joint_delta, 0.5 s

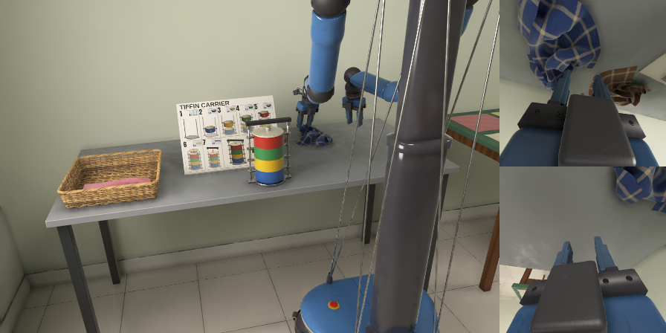R joints -19 15 82 -10 -95 -102, 525 -105 113, 9 -15 -98, 87 50 0, 44. L joints -14 23 66 -8 -75 -150, 619 108 94, 27 7 -96, -25 97 0, 44. Torso joints 806. Base. Camera -1115 692 715, 90 -16 -42, -19 -98 -4

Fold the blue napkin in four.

L522570297521632429500 B500500500
